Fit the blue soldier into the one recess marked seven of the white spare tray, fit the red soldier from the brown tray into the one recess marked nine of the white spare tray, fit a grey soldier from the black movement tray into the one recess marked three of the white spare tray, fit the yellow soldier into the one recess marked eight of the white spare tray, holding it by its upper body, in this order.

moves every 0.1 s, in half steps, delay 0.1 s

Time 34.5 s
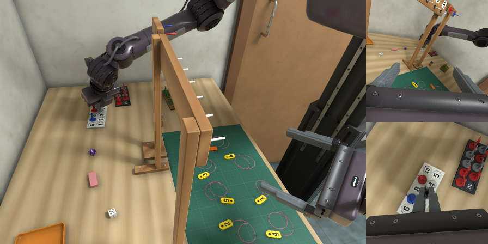C539 R432627415468586540572494569006e521544435 L549576319423516561551460576110e671527274

R502510500e496500489
R502506500
R500502502
R500502502502500500500
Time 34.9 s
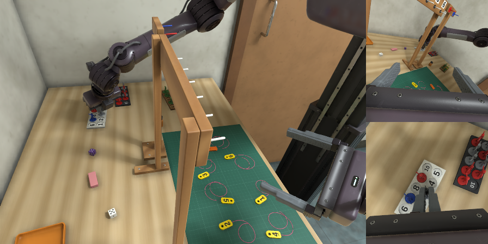C539 R432629416468586540572495569006e521544434 L549576319423516561551460576110e671526274

R500500502507498505500
R502500500512498510500
R504502499514500515500
R506502499514500515500
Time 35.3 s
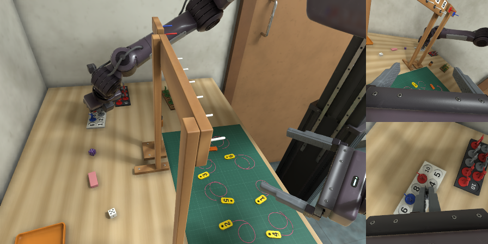C539 R432629415462580547572494569006e520543433 L549576319423516561551460576110e671527274

R504502501509498508500
hold
hold
hold
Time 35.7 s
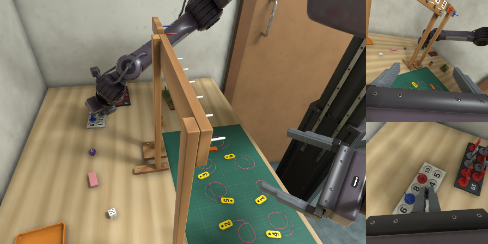C539 R432629415458576549571494570006e519543433 L549576319423516561551460576110e671527274

R504500501500500500510
R504500501500500500508
hold
hold
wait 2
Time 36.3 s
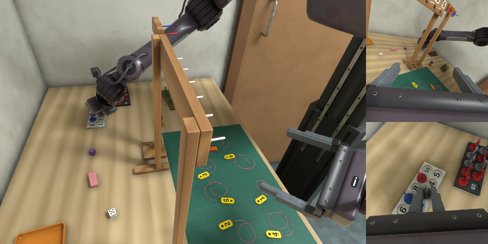C539 R432630415458576550571494570014e520543433 L549576319423516561551460576110e671527274

R502494500
R502486500
R502474502
R506462503
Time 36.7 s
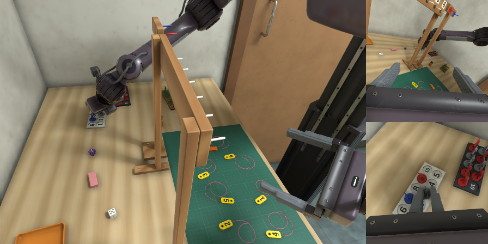C539 R432628415458576549571494570014e520542435 L549576319423516561551460576110e671526274

R519458509500504500500
R535458520498508500500
R555460532500508500500
R572464539500510500500
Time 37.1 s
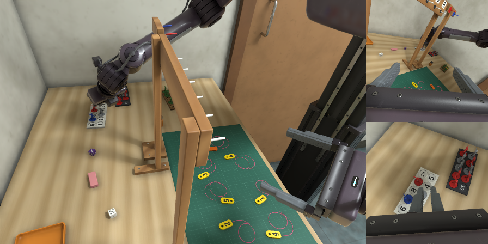C539 R437619418460577550574494567014e526543445 L549576319423516561552460576110e671526274

R582474543500512500500
R589484546500514498500
R591490547500514498500
R593494547498514500500
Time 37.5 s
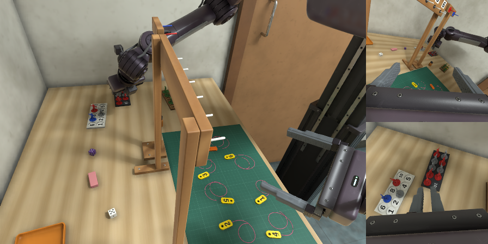C539 R455614428465577553579494561014e540543457 L549576319423516561552460576110e671527274

R595498547498512500500
R596500545500512498500
R592502545500512498500
R590508544498512500500
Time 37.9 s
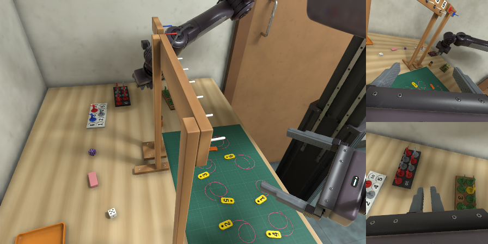C539 R476613438470578555584495553014e555540467 L549576319423516561552460576110e671527274

R584514541498510500500
R575518538498508500500
R561520531498508498500
R550522525498506498500
